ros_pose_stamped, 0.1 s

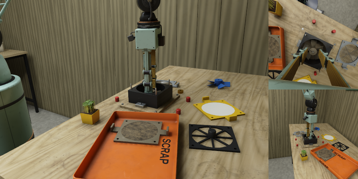R 428 -531 79, 0 0 -100, 96 29 0, 54. Base. Camera -371 -1000 408, 77 53 -35, 55 -83 -5
pose: {position: {x: 0.4276, y: -0.5313, z: 0.0790}, orientation: {x: 0.595, y: 0.804, z: 0.000, w: 0.002}}
gripper: {position: 0.0541}
base: {forward: 0.0000, left: 0.0000, turn_left: 0.000}

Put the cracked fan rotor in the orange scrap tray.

pose: {position: {x: 0.4276, y: -0.5311, z: 0.0699}, orientation: {x: 0.595, y: 0.804, z: -0.001, w: 0.001}}
base: {forward: -0.0002, left: -0.0001, turn_left: 0.000}
